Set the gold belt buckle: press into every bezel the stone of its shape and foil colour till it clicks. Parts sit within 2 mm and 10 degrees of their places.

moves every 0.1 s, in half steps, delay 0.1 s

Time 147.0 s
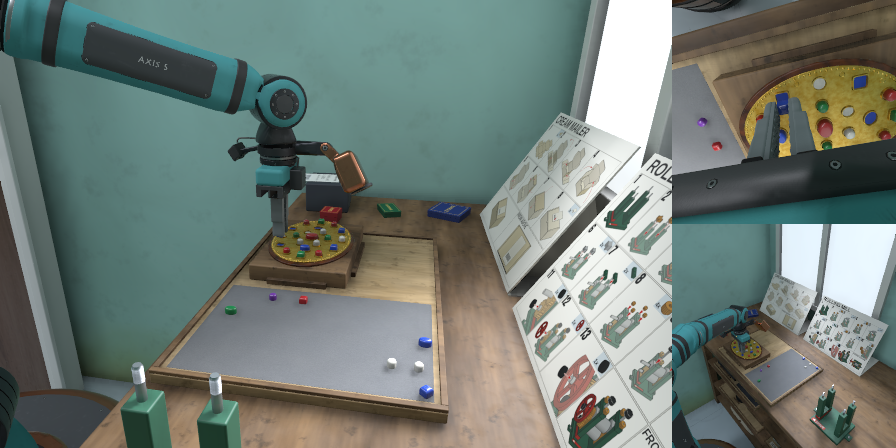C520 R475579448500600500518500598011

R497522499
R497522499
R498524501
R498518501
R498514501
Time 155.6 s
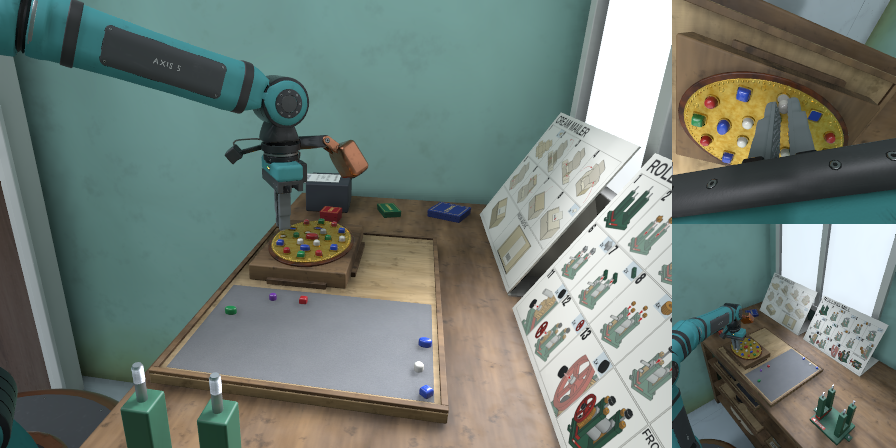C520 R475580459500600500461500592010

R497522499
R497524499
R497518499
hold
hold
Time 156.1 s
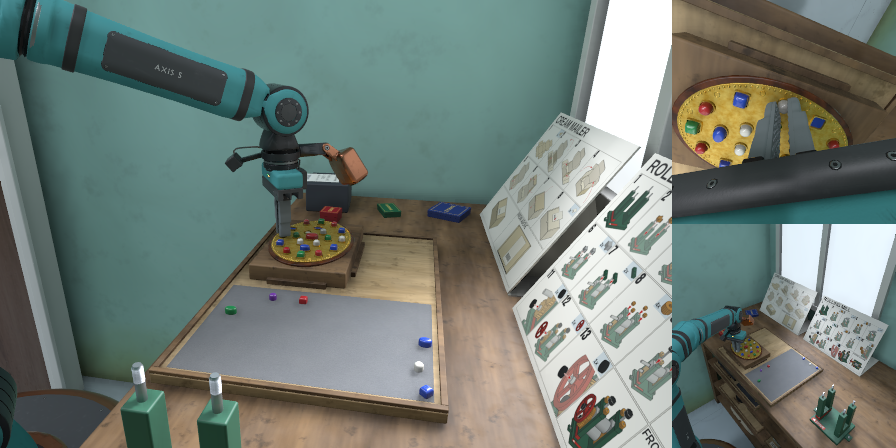C520 R475583459500600500461500592010

hold
R496504501
R496498500
R496496500
R496496500500500500510
R496496500500500500507
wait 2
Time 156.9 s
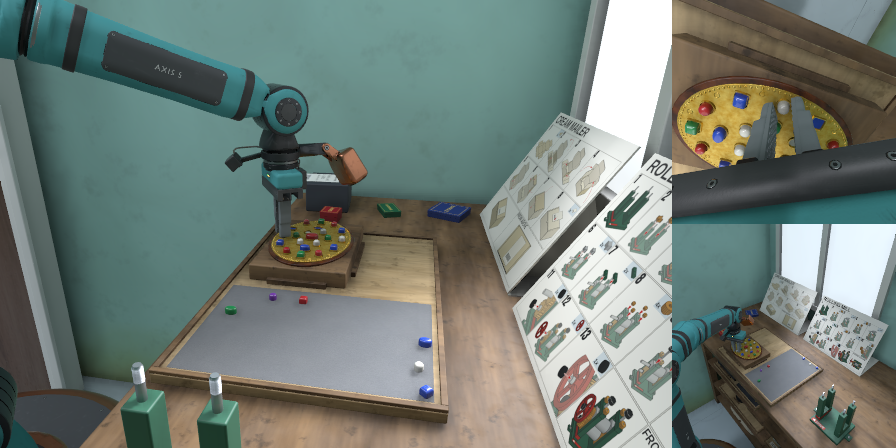C520 R475583459500600500461500592017

R500494500
R500482500
R502468495500498500507
R517458472500494500500
R539458445500486500500
R564466414500476500500
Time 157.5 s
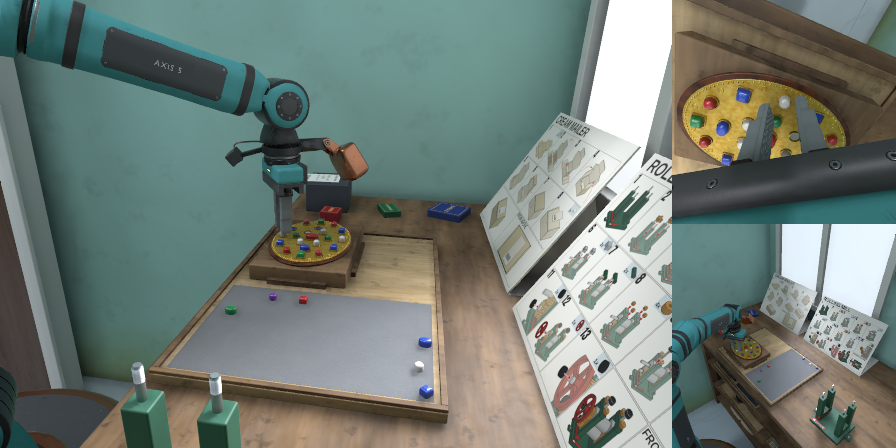C520 R476579458500600500460500592024

R580476393500468500500
R589486379500462500500
R591492374500458500500
R593498371499456498500
R595502372499454498500
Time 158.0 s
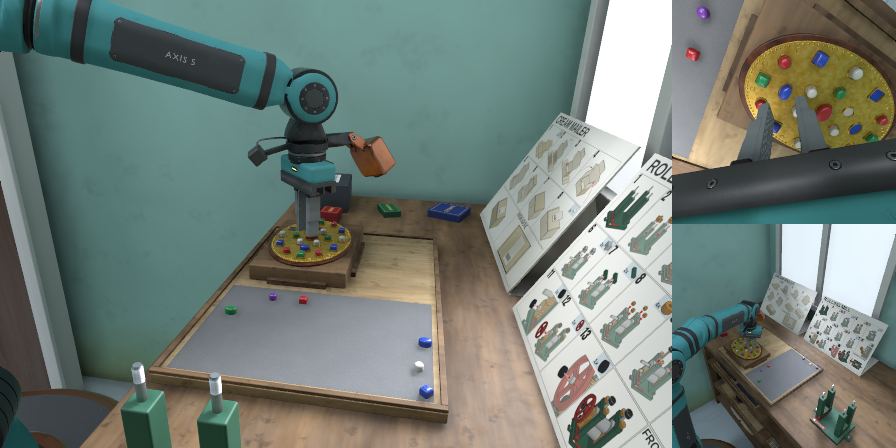C520 R491575438500600501441499581024

R595506372497454499500
R595508372497452499500
R594512370497452499500
R594514370499452498500
R594520370500454500500
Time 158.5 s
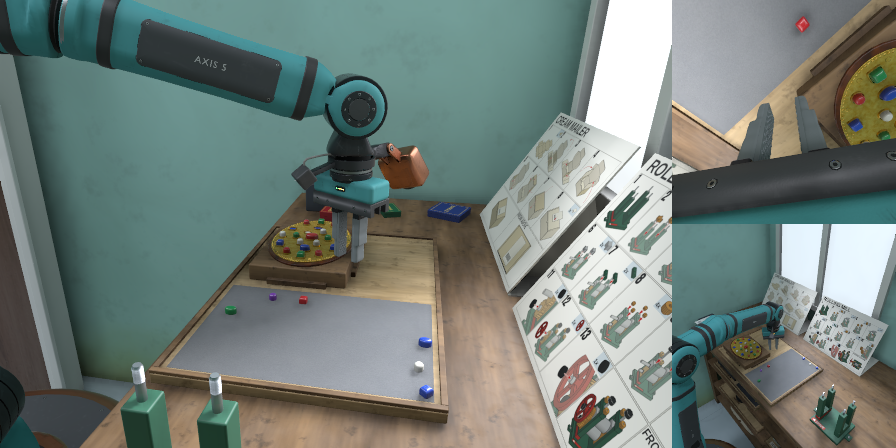C520 R509577414500600500420500560024

R593524373500454500500
R589530379500456500500
R582534388497458499500
R566540409497464499500
R549540432497472499500
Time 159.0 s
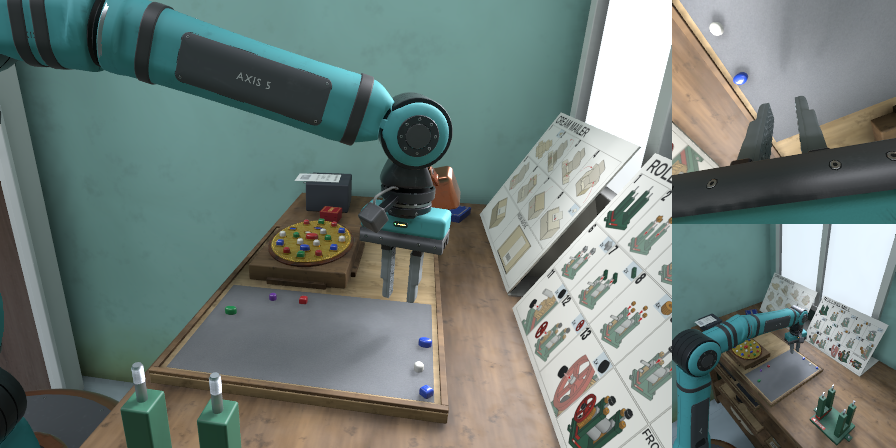C520 R526582392500600501406499534024

R529532459499482498500
hold
hold
hold
hold
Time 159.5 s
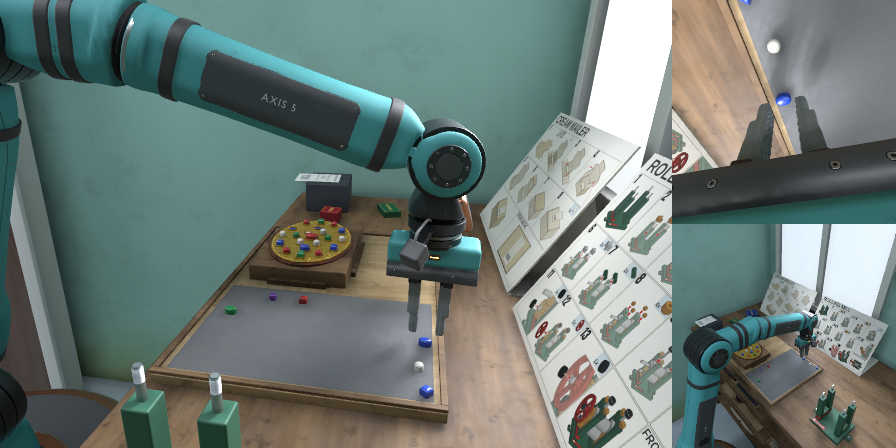C520 R531588385500600500403500524024

hold
R497510499
R497522499
R497526499
R497522499
hold
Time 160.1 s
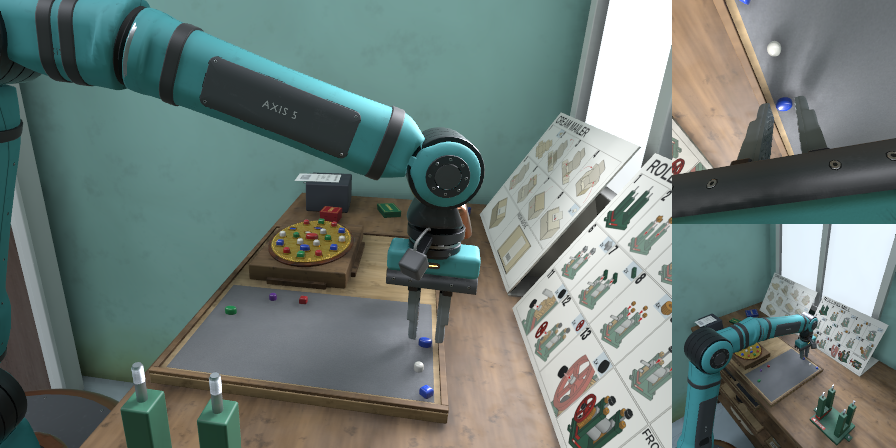C520 R531591385500600500403500524024

hold
hold
R498498501500500500476
hold
hold
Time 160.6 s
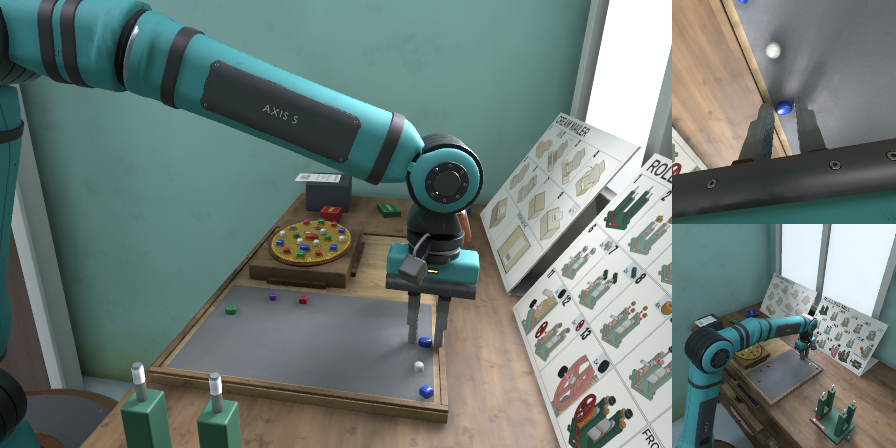C520 R531592385500600500403500524016

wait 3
R497482499
R495468504
R485452527500498500500
R469444559
R454444594
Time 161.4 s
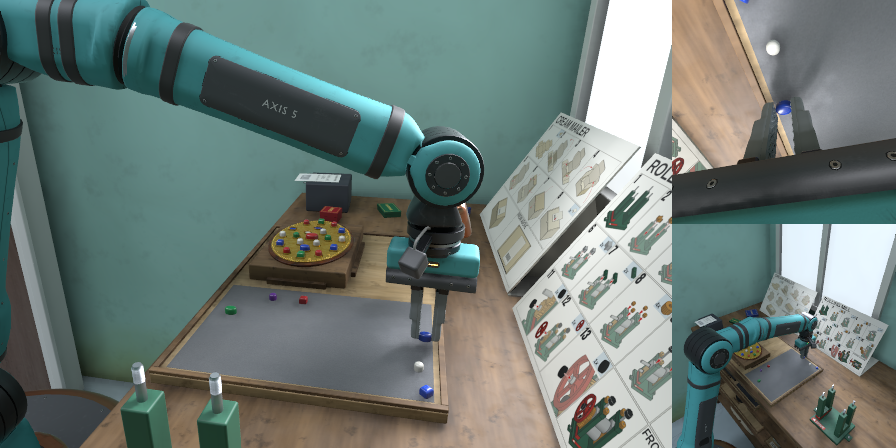C520 R530588386500600500403500524016

R442448618500498500500
R435456633
R431460639500498500500
R429466642502496499500
R428468644
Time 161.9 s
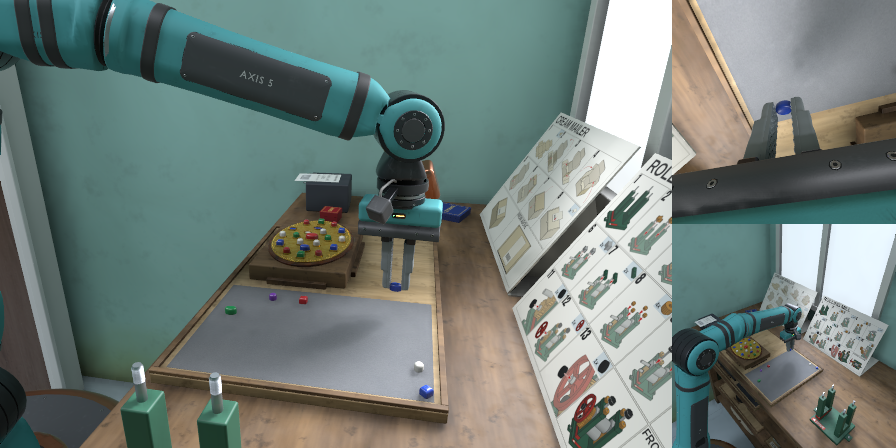C520 R520580409500600499403500523016

R428474644
R428476644503496501500
R428480644
R429480646
R427484647500498500500
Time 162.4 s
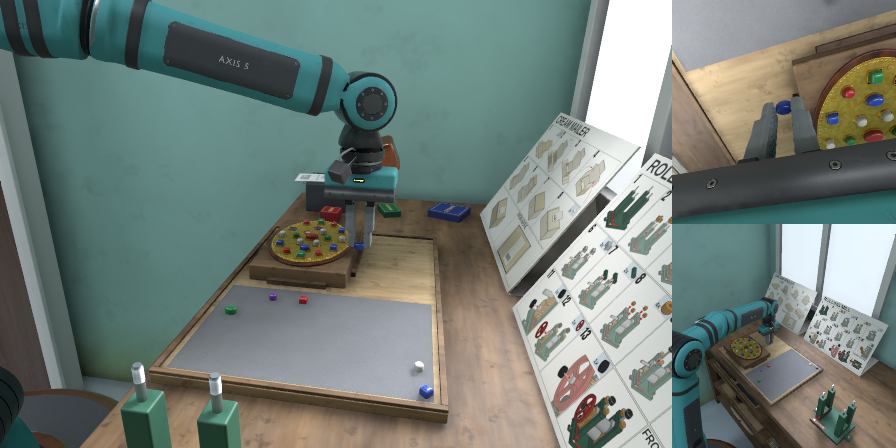C520 R508575435500600500402500520016

R429490646500496500500
R429498642
R435506633
R445516610503498501500
R458524582
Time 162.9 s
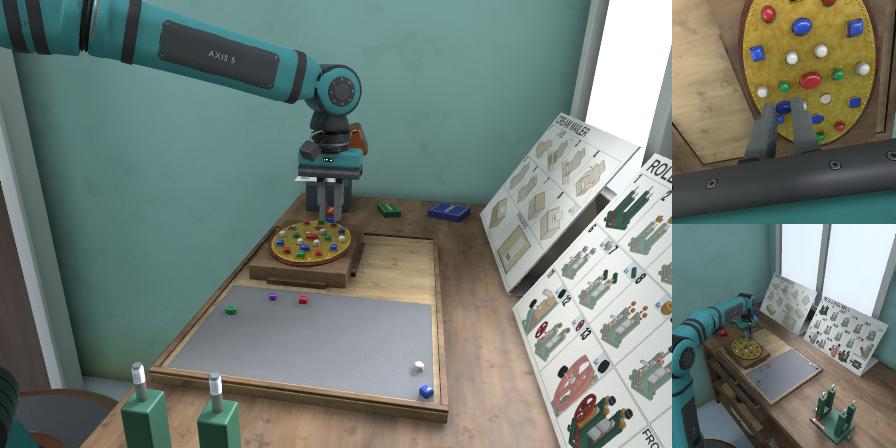C520 R495575462500600499402500519016

R474522550
hold
hold
hold
hold
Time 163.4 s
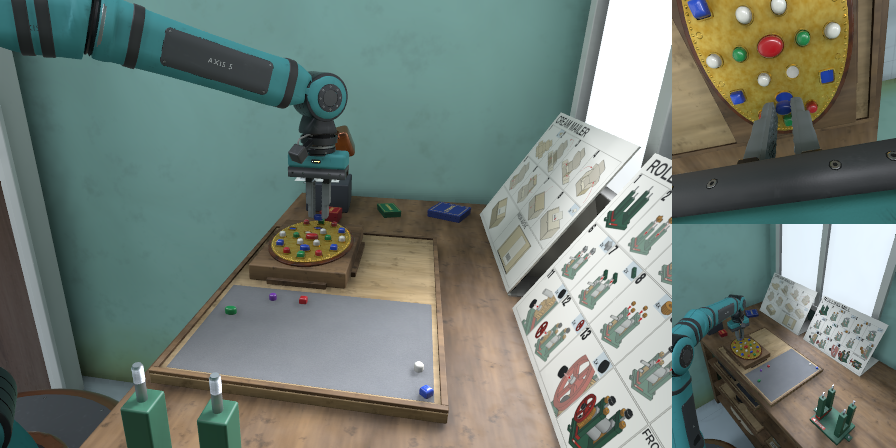C520 R491578470500600500402500518016

hold
R497510499
R497518499
R497524499
R497522499
R497522499
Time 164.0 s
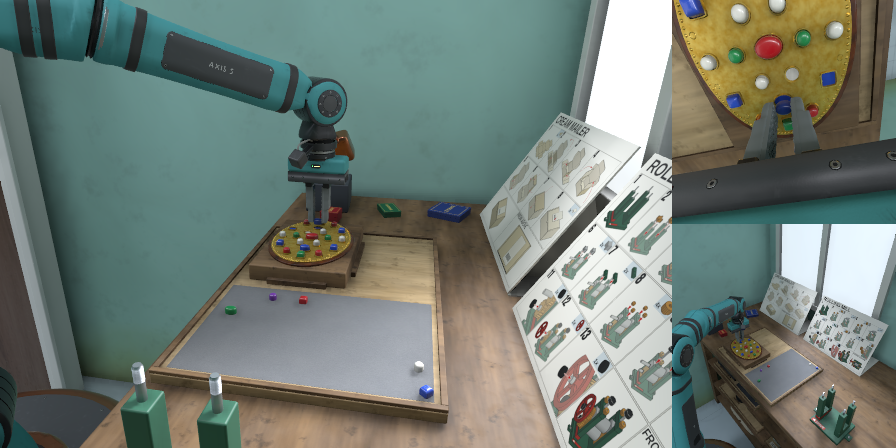C520 R491581470500600500402500518016

R497522499
R498518501
hold
hold
hold
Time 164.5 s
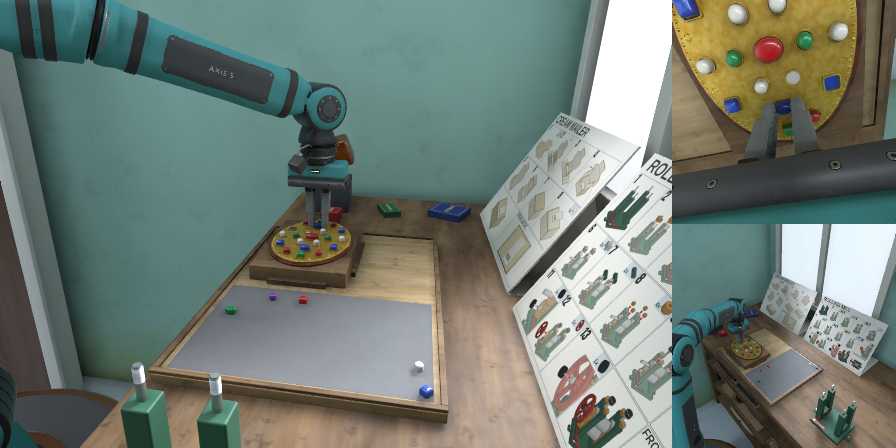C520 R491583470500600500402500518016

hold
R498504501
R498498501
R497496499
R497496499500500500510
R498496501499500498507
R497492499
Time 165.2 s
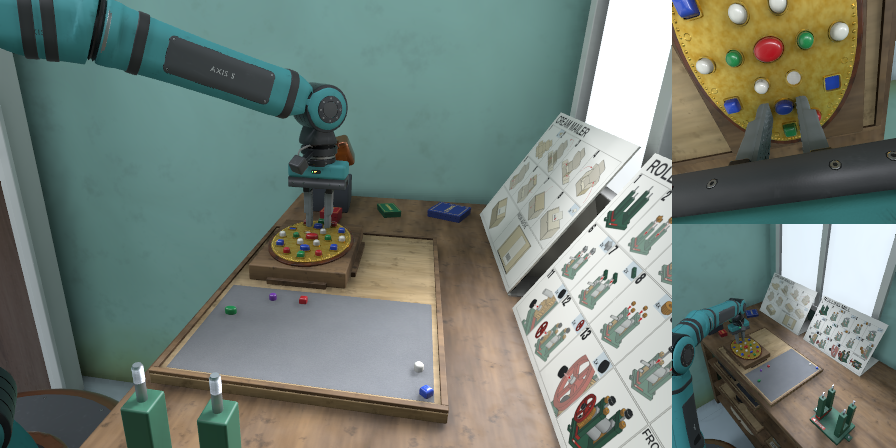C520 R492583470500600500402500518023

R497480499
R500468494502500499495
R510458469
R520458435500502500500
R534466397500504500500
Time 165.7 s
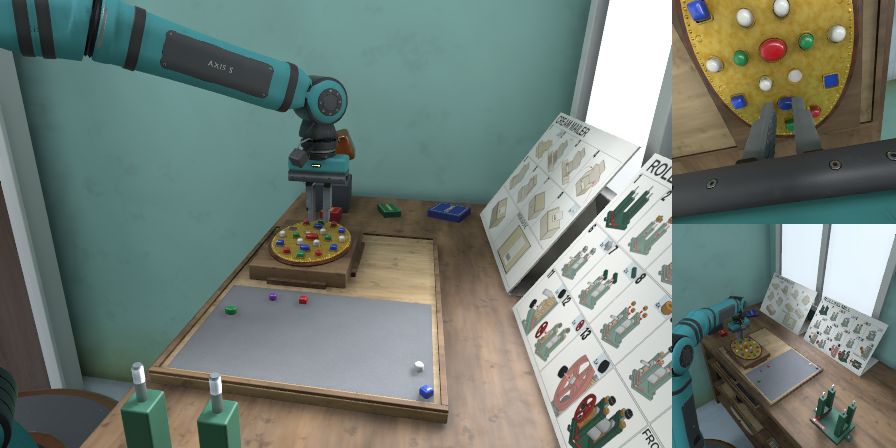C520 R493578467500600500402500518018

R542476373500506500500
R547484358500506500500
R550490353500506500500
R553496350499506498500
R553500350497506499500
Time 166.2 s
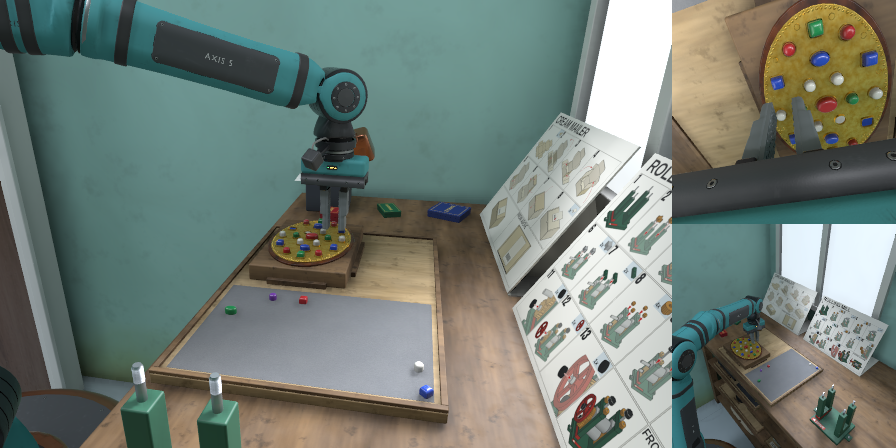C520 R501575442500600501402500522018

R554504347497506499500
R552506348498506501500
R552508348500506500500
R553510350499506498500
R553512350497506499500
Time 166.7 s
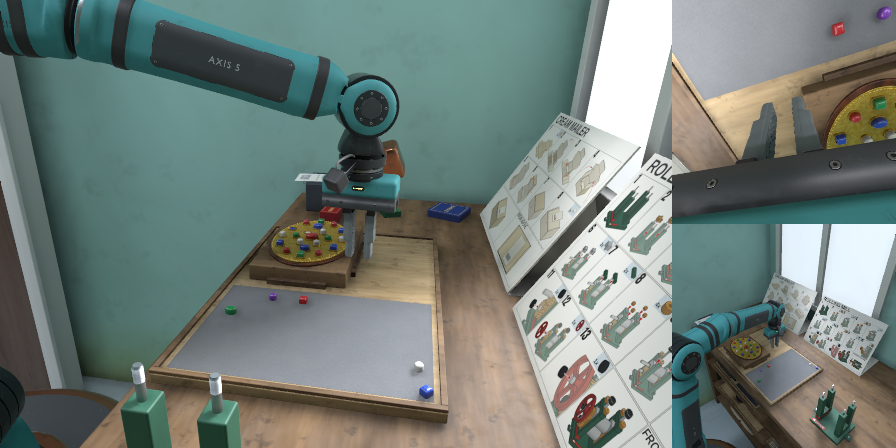C520 R511577415500600501403500526018

R553514350497508499500
R552518348
R551522351498508501500
R550528355
R546534367499506498500
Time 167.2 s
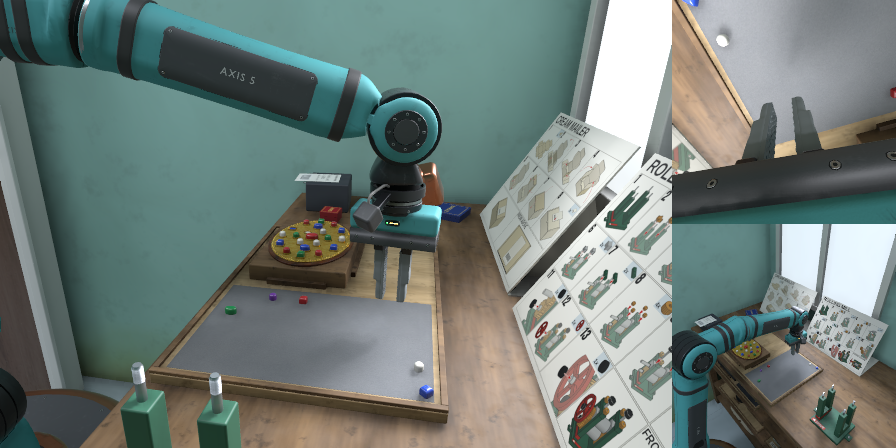C520 R521580387500600500405499530018

R538540392499504498500
R527540419499504498500
R513530450
R505516474
hold
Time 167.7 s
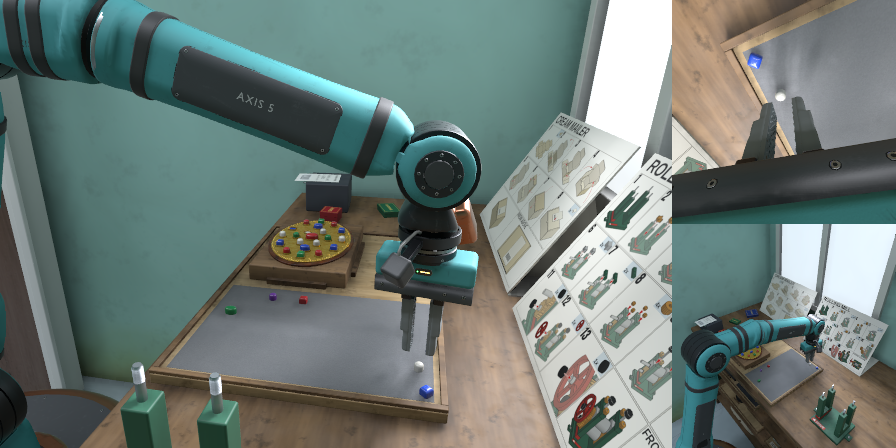C520 R526587372500600500405500532018

hold
hold
hold
R498512501
R498524501
R497528499
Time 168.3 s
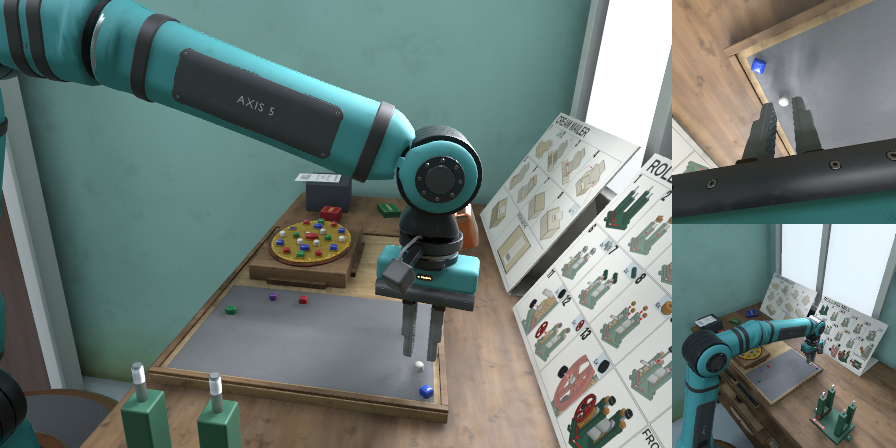C520 R527589372500600500405500532018

R497522499
hold
hold
hold
R498498501500500500482
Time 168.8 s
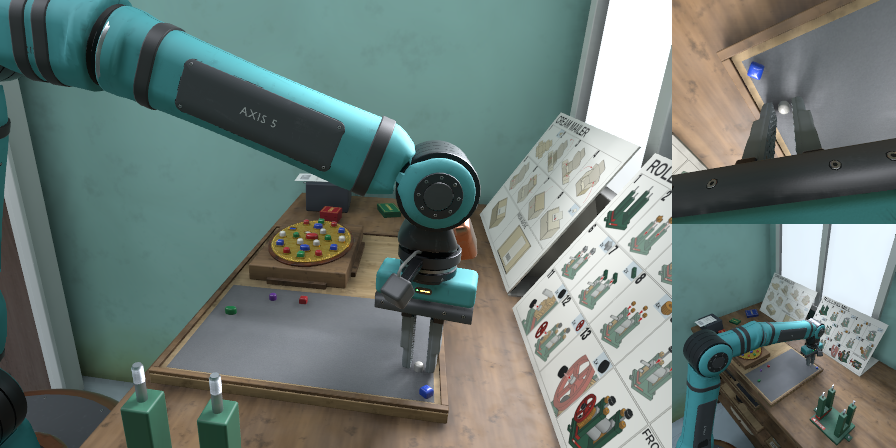C520 R527592372500600500405500532018

hold
hold
R497498499
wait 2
R497484499
R497468503
R486452526
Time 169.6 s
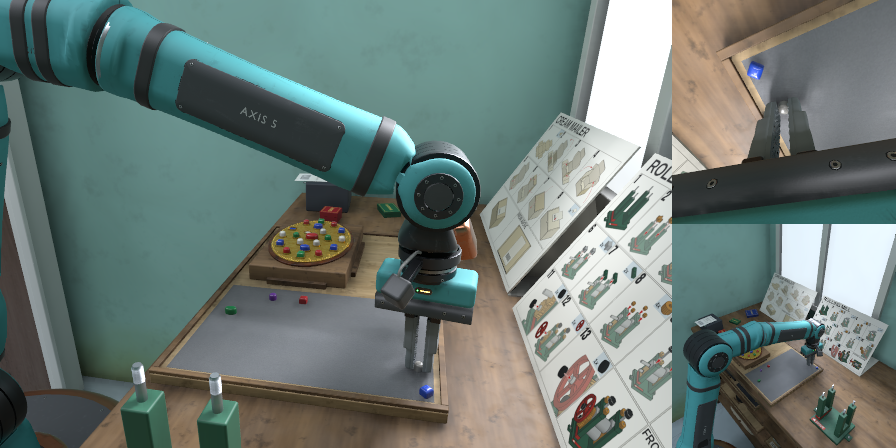C520 R527591372500600500405500532010

R472444557
R457446591
R447452614
R440458629
R437464635
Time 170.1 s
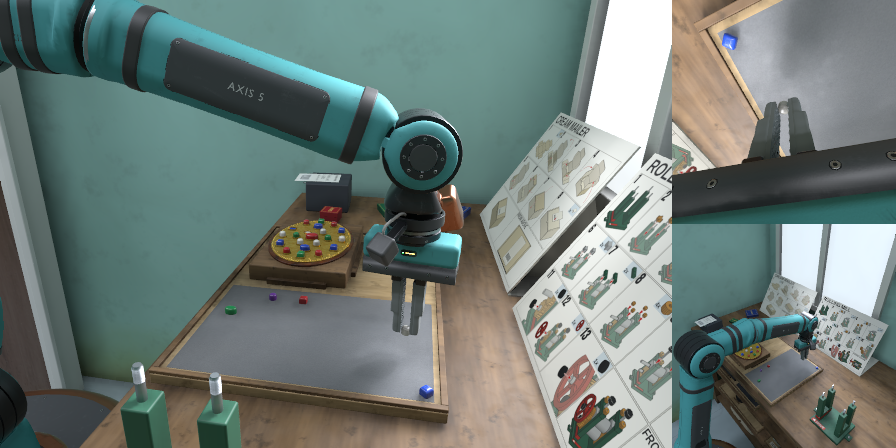C520 R521583385500600500405500532010

R436468637
R437470639
R435474640
R435476640
R435478640
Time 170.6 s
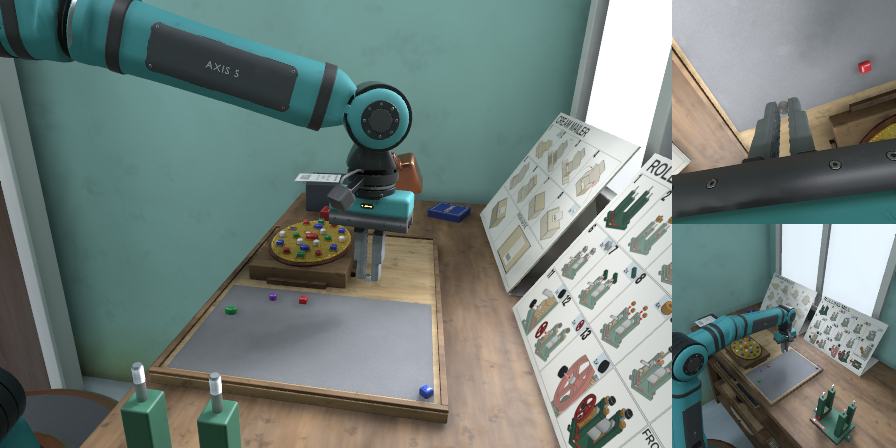C520 R510577410500600499405500532010

R435480640
R433484640
R434486642
R434490642
R436492642
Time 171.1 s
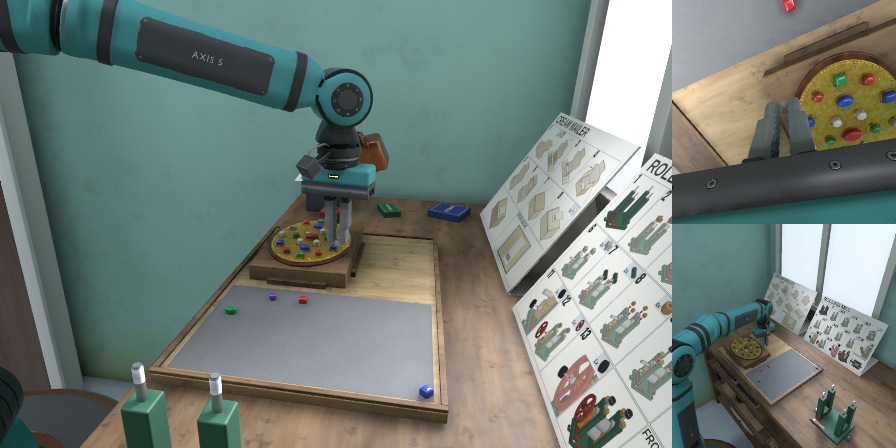C520 R499574436500600499405500532010

R438500637
R442506629
R450518606
R461524579
R475522548
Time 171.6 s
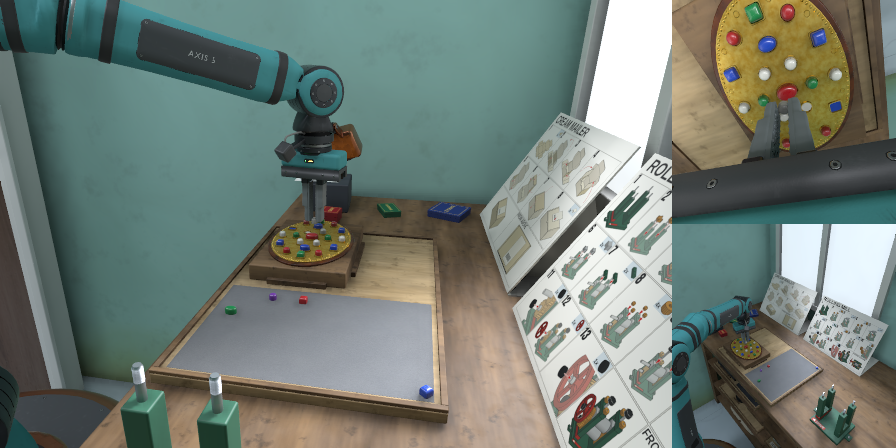C520 R488576460500600499405500532010

hold
hold
hold
hold
R497508499
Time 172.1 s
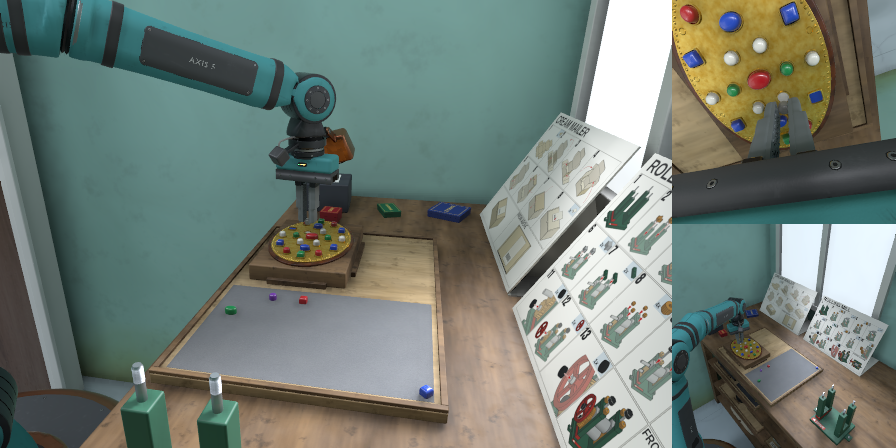C520 R486578465500600500405500532010

R497518499
R497524499
R497522499
R497522499
R497522499
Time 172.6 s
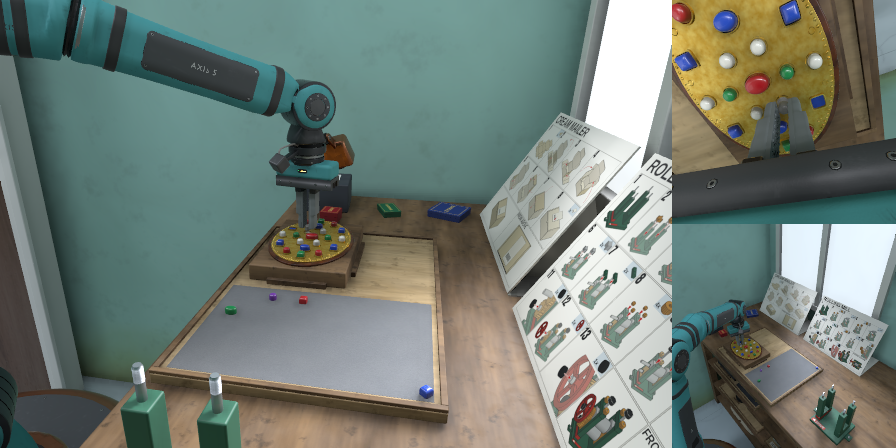C520 R486582464500600500405500532010

R497518499
hold
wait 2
R498504501
R498498501
R498496501
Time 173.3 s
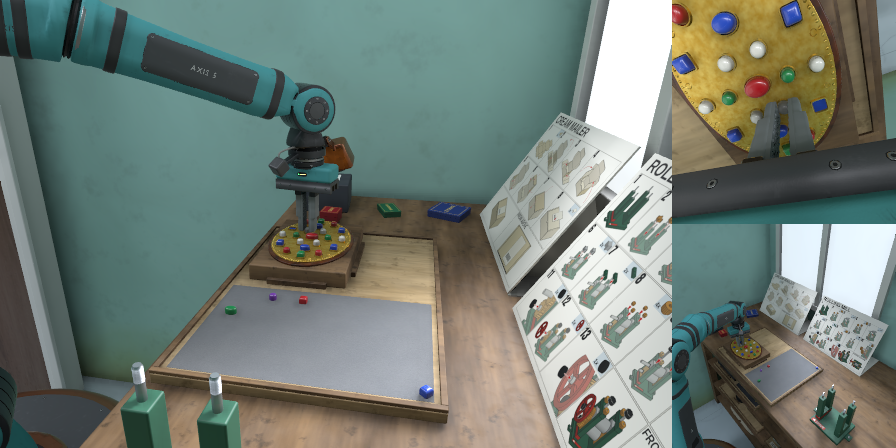C520 R486583464500600500405500532010

R498496501500500500510
R498496501500500500507
R497494499
R497482499
R499470492501502497500
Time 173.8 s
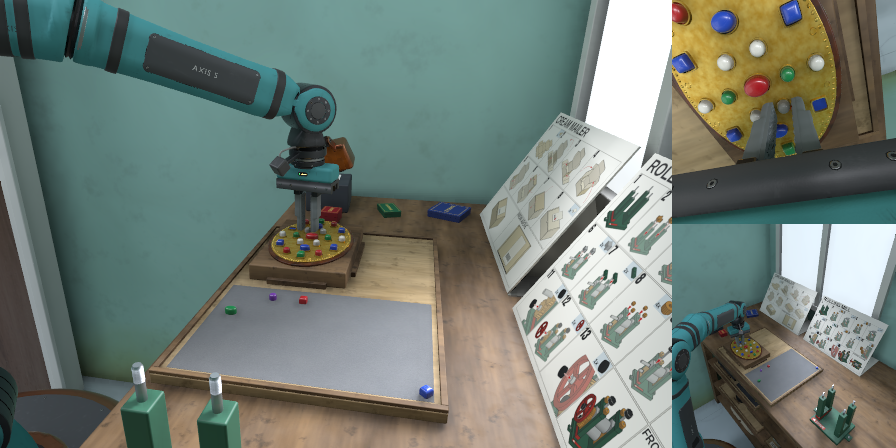C520 R486582465500600500405500532017

R512466463501504497500
R526472426500510500500
R542482390500514500500
R550492366500518500500
R556498353500522500500
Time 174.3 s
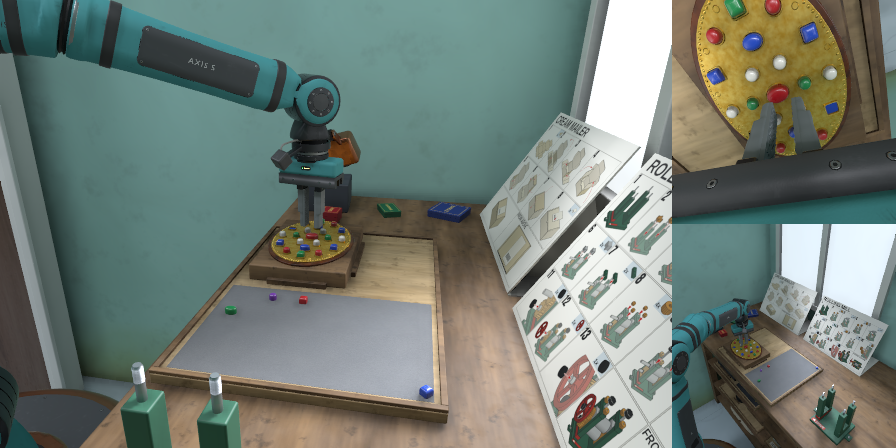C520 R490578454500600500407500537017

R557500346500526500500
R559504343499528498500
R561504343497528499500
R559506343497528499500
R559506343497526499500
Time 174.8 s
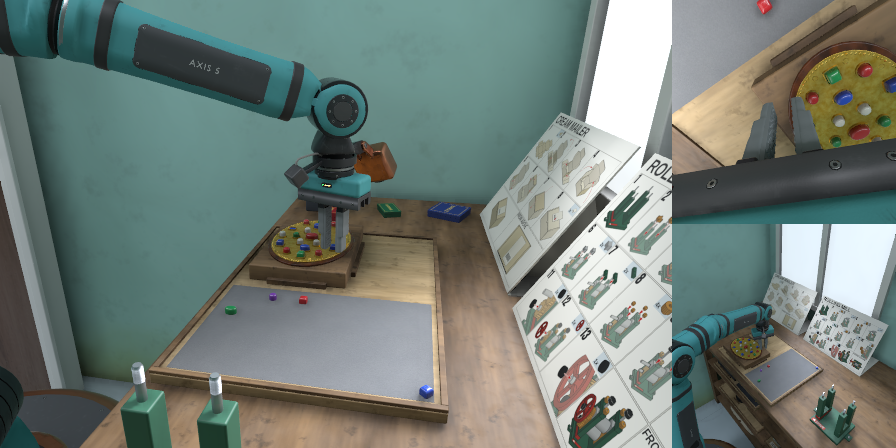C520 R501579426500600501414500551017

R559508343497526499500
R561510343497528499500
R561510343498528501500
R561512343500528500500
R559514343500528500500
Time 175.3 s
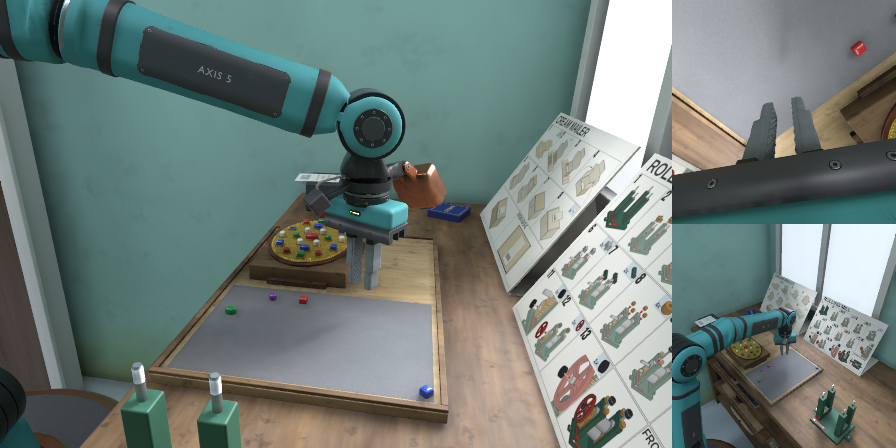C520 R512581398500600500425500566017

R559516343499528498500
R556518349497526499500
R553520358497524499500
R545524381497520499500
R535524406497516499500
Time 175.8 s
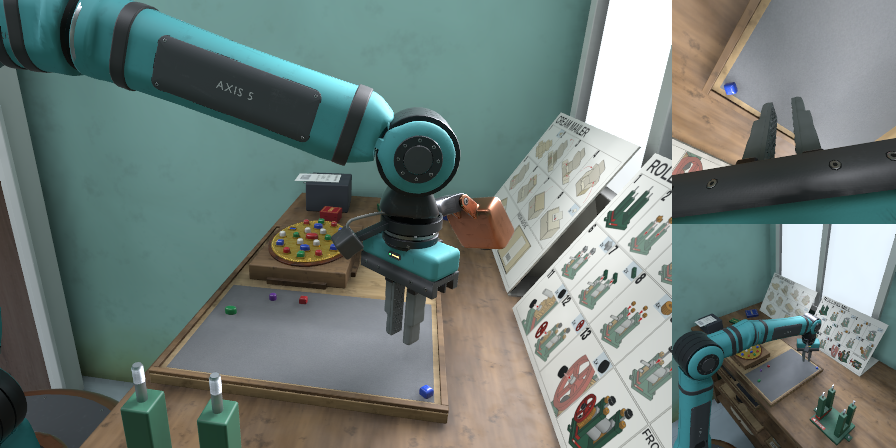C520 R523584370500600501437499578017

R521520441
R510510469498506501500
R503504486
R500498496500502500500
R499498498
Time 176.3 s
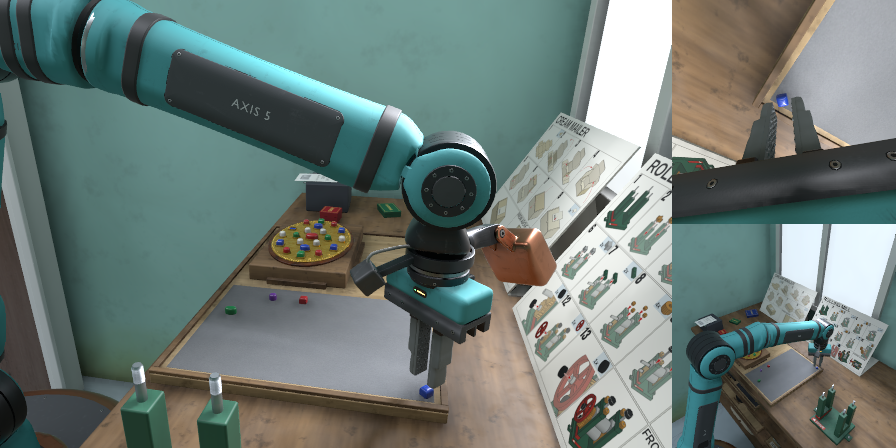C520 R527588360500600500442500581017

hold
R497500499
R497510499
R498522501500502500500
R498526501
R498522501
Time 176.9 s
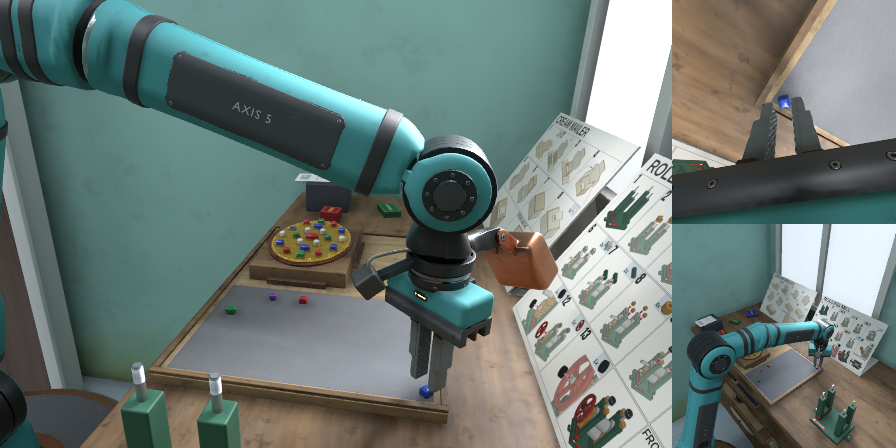C520 R527589360500600500442500582017

hold
R497504499
hold
R497498499499500498483
hold
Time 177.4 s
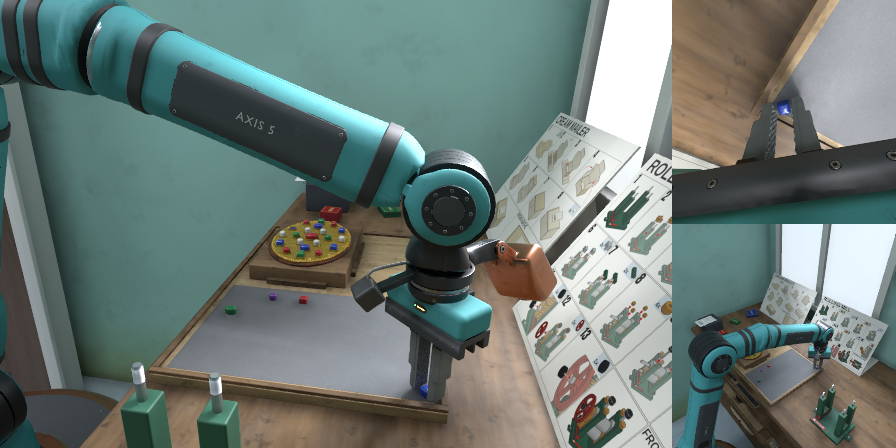C520 R527592360500600500443500582017

hold
hold
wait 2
R498482501
R495468504
R485454529500496500500
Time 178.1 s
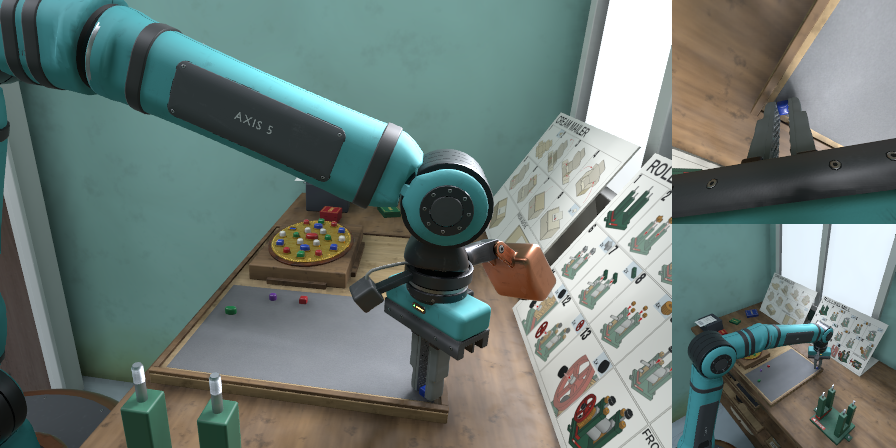C520 R527591360500600500443500582011

R469448561500492500500
R453450597500484500500
R443454622500478500500
R435460635502474499500
R434466642503472501500
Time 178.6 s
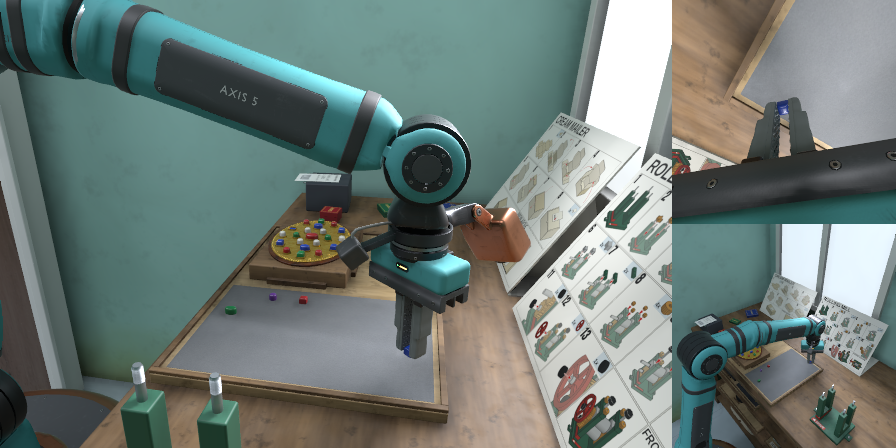C520 R521583374501600499436501577011

R430470644503470501500
R431472646501470502500
R429476646500468500500
R430476648502468499500
R430480648502468499500
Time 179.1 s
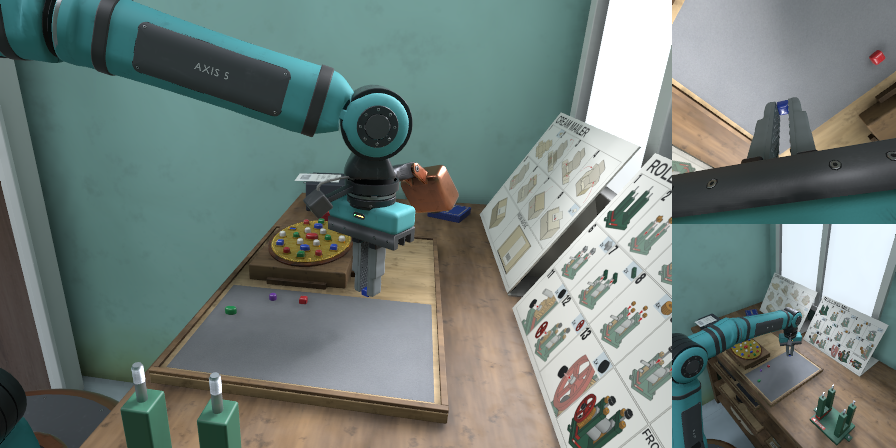C520 R509578401500600499423501563011

R430480648503470501500
R430482648503470501500
R430484648503470501500
R430486648503468501500
R430488648500468500500
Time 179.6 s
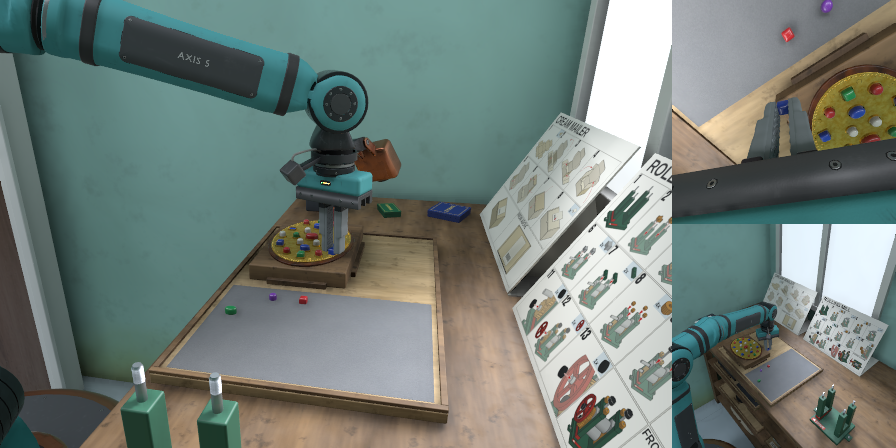C520 R497575428500600499412501547011

R430492648500468500500
R430496648500468500500
R432502643503470501500
R435510635503472501500
R446518612503476501500
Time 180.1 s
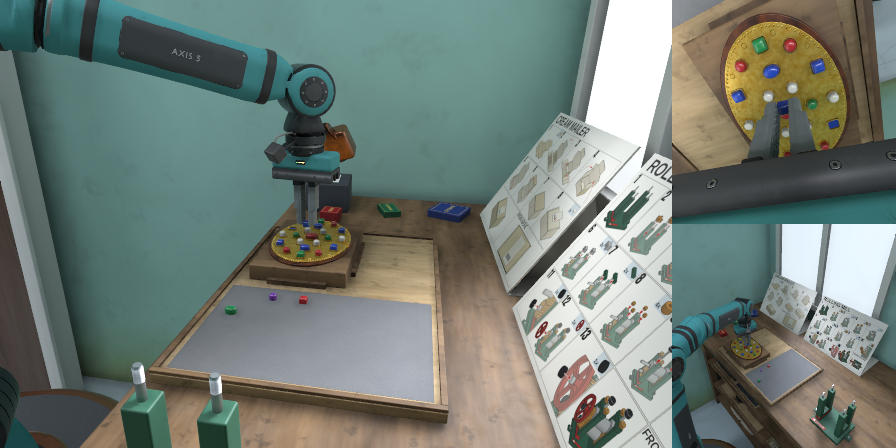C520 R485574456501600499404501528011

R460526586503482501500
R475522552503488501500
hold
hold
hold
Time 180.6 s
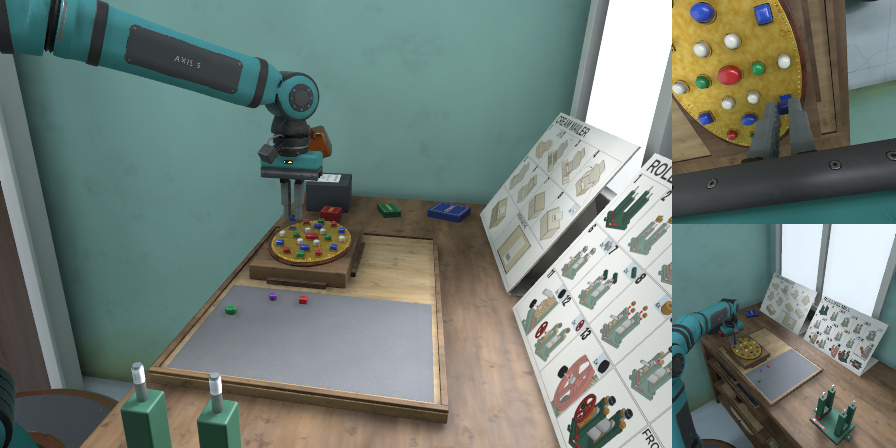C520 R479578469500600500402500518011

hold
R496508501
R496518501
R496524501
R498522501
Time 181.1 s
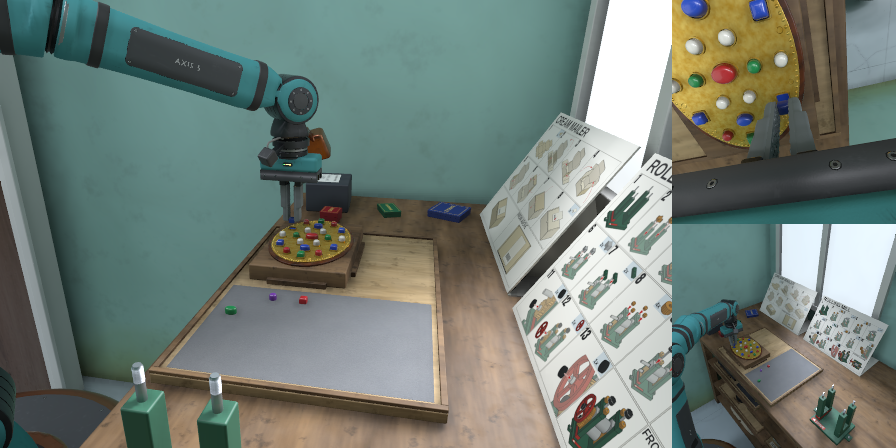C520 R478580469500600500402500518011

R497522499
R497522499
R497518499
hold
hold
hold
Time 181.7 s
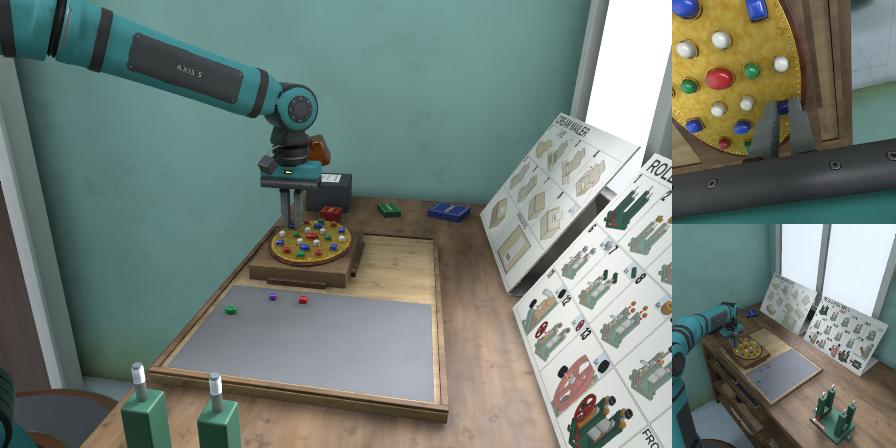C520 R478583469500600500402500518011

R498504501
R498498501
R497496499
R497496499500498500510
R497496499499498498506
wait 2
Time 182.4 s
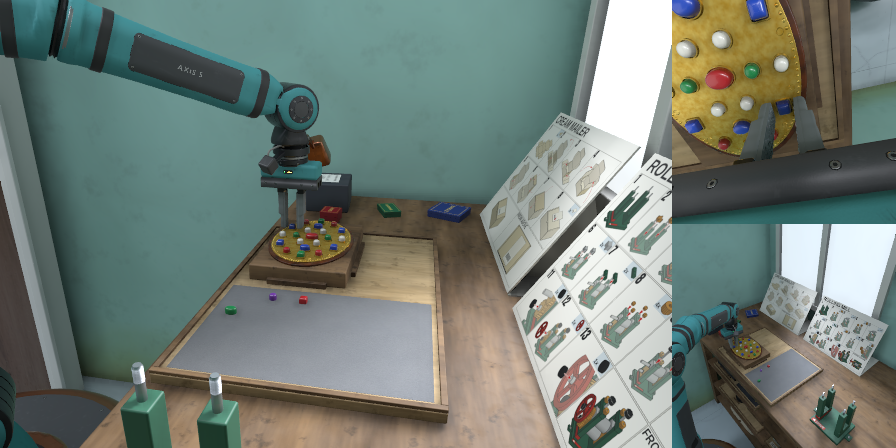C520 R478583469500600500402500518017

R498494501
R498482501
R498464501500500500540
R497434499500500500540
R497406499500500500540
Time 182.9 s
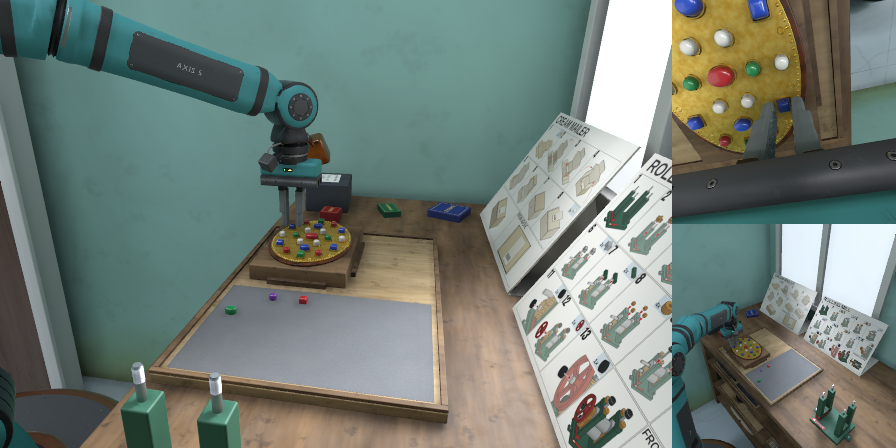C520 R479580469500600500402500518030

R497384499500502500519
R497374499
R497388499
R497410499500500500500
R496442500
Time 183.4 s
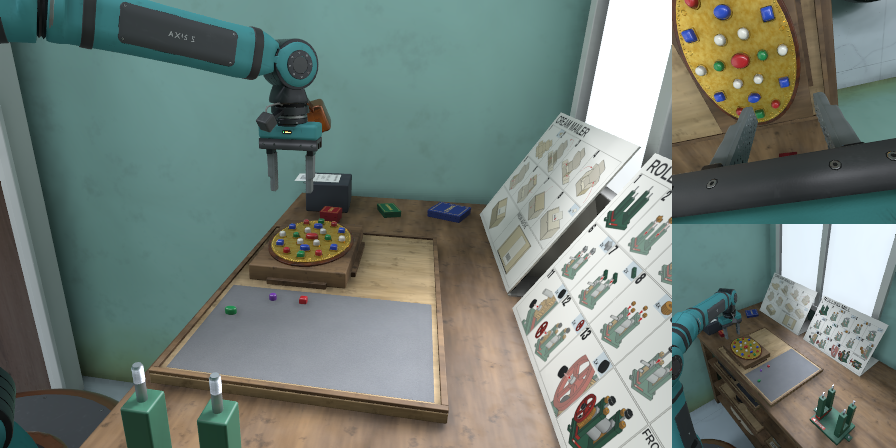C520 R478560469500600500402500518059

hold
hold
hold
R497496499
hold
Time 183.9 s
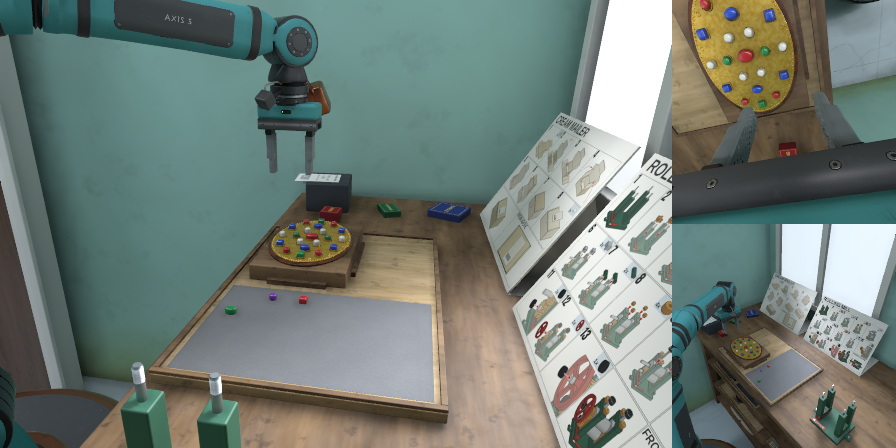C520 R478555469500600500402500518059

hold
hold
hold
hold
hold
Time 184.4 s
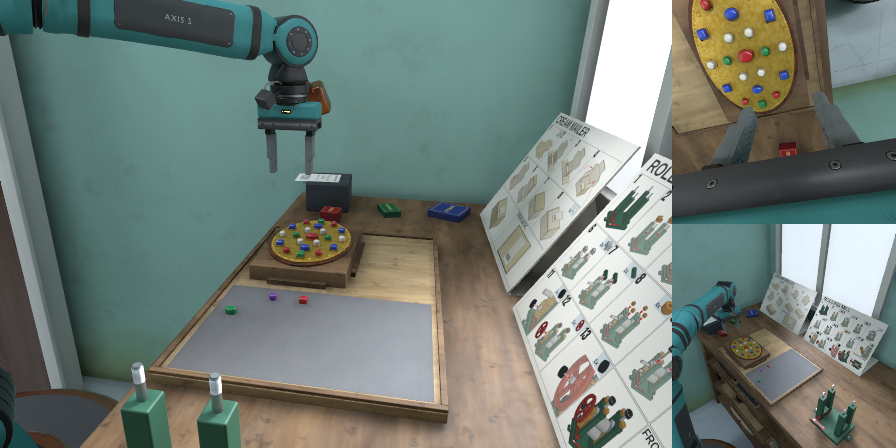C520 R478555469500600500402500518059

hold
